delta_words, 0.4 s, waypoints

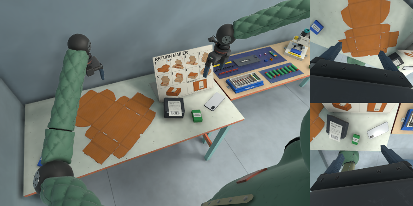R 328 672 754, 0 100 0, 81 1 58, 110. L -284 682 660, 0 100 -1, 81 1 58, 110. Base. Camera 1007, 3 78 62, 100 -4 0

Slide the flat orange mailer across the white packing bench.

R left 1 up 1 near 1 tipaway 0 L left 1 near 1 tipaway 0 B499463480
